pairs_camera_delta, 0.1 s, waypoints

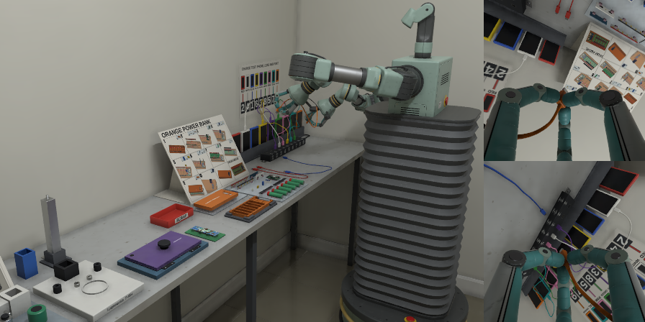R 319 -193 2264, -69 52 50, -56 -82 8, 7, tips 0 -9 132, 12 6 133, -11 5 133. L 159 -219 2017, -69 52 51, 15 78 -60, 9, tips 0 6 132, 14 -8 133, -14 -8 133. Base. Camera 679, 0 -96 -29

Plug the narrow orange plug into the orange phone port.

R: position x=+4 y=-9 z=+11 rotation rx=+0.7 ry=-7.1 rz=-1.7 grip=-1 thumb thumb_x=+0 thumb_y=+15 thumb_z=-12 index index_x=-23 index_y=-12 index_z=-23 middle middle_x=+24 middle_y=-13 middle_z=-22 | L: position x=+18 y=+62 z=+45 rotation rx=+12.8 ry=-19.3 rz=-18.6 grip=-2 thumb thumb_x=+0 thumb_y=-16 thumb_z=-14 index index_x=-24 index_y=+14 index_z=-22 middle middle_x=+25 middle_y=+14 middle_z=-22 | base forward=+0 left=+0 turn_left=+0.0
